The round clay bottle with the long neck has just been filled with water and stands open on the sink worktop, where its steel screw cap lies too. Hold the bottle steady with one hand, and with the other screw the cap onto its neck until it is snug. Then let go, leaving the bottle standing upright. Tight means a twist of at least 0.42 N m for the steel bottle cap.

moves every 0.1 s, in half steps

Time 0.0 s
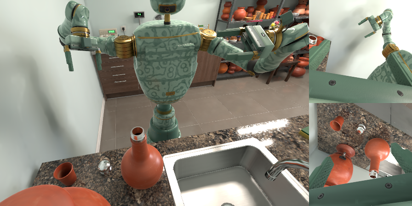C537 R425565394504590457564531570110e379551463 L554537373400507503500464593110e627578425

hold
R498500494 L496502500
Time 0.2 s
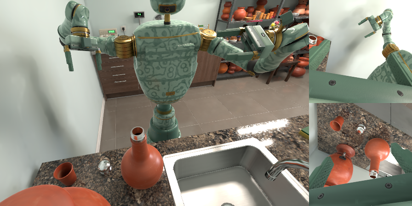C537 R425565394504590457564531570110e379551463 L553537373400507503500464593110e627578425

R495502484 L492508497498498500500
R496516468 L479520489498496498500
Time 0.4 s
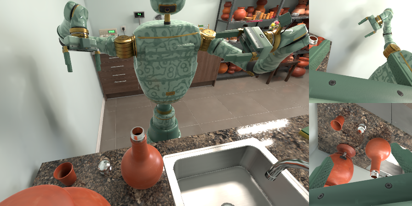C537 R424566391504590457564531570110e379550462 L552538372400507502499465594110e627579425

R499534452502502502500 L467532484496494498500
R502552444 L456546477494490496500
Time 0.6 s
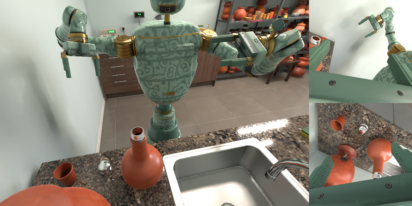C537 R424570385503591458564530570110e379550459 L548543370400508499496467594110e626581424

R510570441504502502500 L448554474492486497500
R516580449504502502500 L444558472490482495500
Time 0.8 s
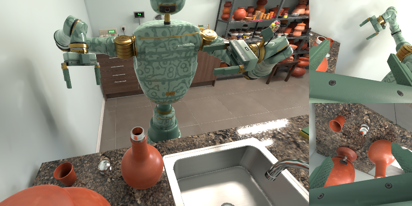C537 R425579379502592460565529570110e379551454 L542549367401510493491470595110e624584424

R523584454502502502500 L442560470489480493500
R525586462502502502500 L442560472487480493500
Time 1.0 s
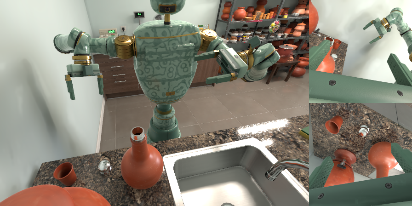C537 R427588374501592461565529570110e379552449 L535556364402512485483475595110e622587424

R528592470504502502500 L444562470487478493500
R528592468504504502500 L444562470487476491500
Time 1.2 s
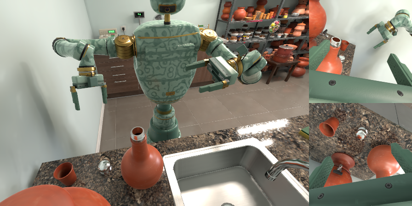C537 R430596371500593462565528570110e379554443 L530561362403514479477479595110e620591424

R525588460504504504500 L444560470487478491500
R521584454504502504500 L444560470487478491500
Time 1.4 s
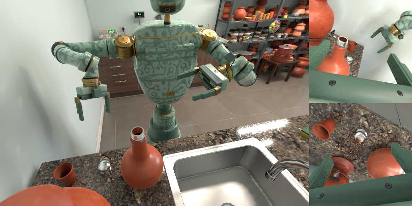C537 R433608366498594465566528570110e381557436 L522570357407516468466486593110e617593423

R519584451504502502500 L444562468489478489500
R516582449504504502500 L444560470489480491500e461524489
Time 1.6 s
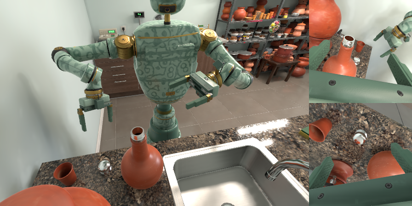C537 R434617360497594467567527570110e383562429 L516576354410518460458492591110e614595422

R518582447504502504500 L444560472489482491500e453530489
R518578449502502502500e530538446 L448556474493486492500
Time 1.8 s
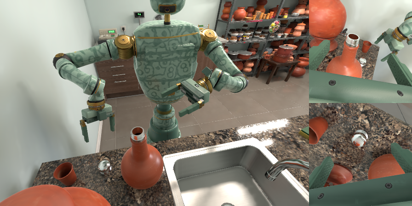C537 R436624355496595468567526570110e386567422 L511581352412519456454496589110e609599421

R515568457502502502500 L458546477496488494500
R512550467 L469536484496492494500
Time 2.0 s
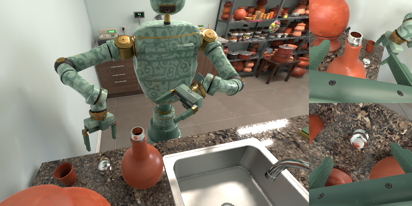C537 R437632350495595470567526570110e389570417 L506587349415520452450498587110e604601421

R509534479 L481522491498494496500
R503518490 L490512497
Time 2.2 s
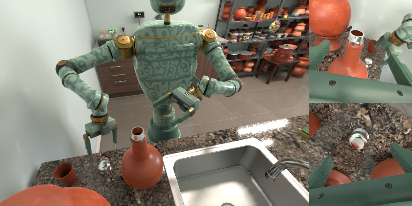C537 R438637347495595470567526570110e391573415 L503590348416521450448500586110e602602420

hold
hold
hold
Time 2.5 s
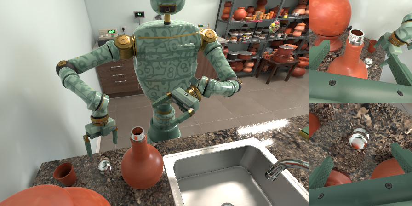C537 R438637347495595469567526570110e391573414 L503590348416521449448500586110e601603420

hold
R500506494504500500500 L494506496
